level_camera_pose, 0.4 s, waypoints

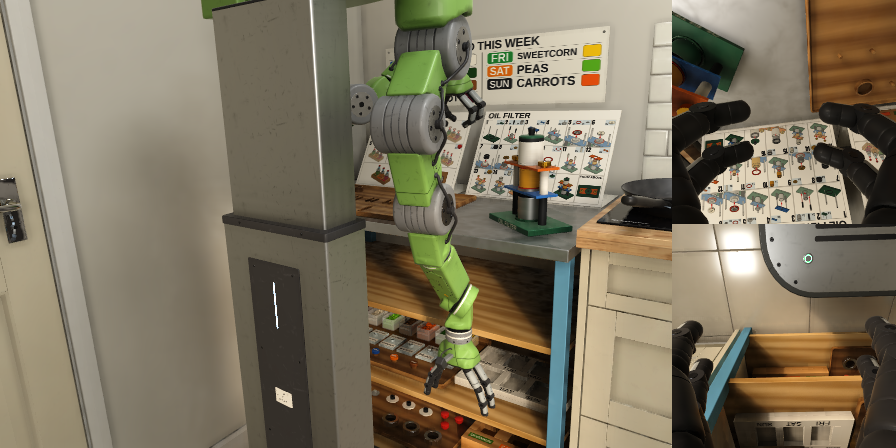R 250 733 1132, 0 100 0, -76 0 64, 126, tips 18 -74 147, 18 74 147, -18 74 147, -18 -74 147. L 330 127 1481, 18 96 21, -64 -4 76, 49, tips 19 33 132, 18 -32 132, -18 -32 132, -18 33 132. Base. Camera 1247, -1 25 97, 100 6 0
R562683533500600500424500564126t500500500i500500500m500500500r500500500 L582532620518596521436496576049t500500500i500500500m500500500r500500500 B500500500

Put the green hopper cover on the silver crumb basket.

done
